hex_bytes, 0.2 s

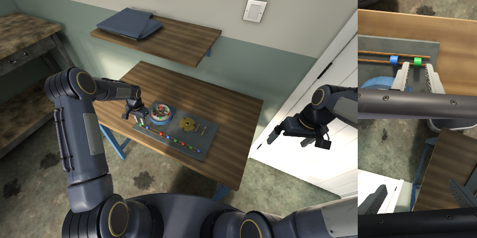R 392 522 284, 0 100 0, -100 0 10, 110. L -215 733 533, 0 100 0, -89 0 46, 28. Base. Camera 783, 0 80 60, 100 0 0

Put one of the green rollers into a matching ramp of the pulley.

8008008008008008000007FC7FF86D802807802EB5800800800
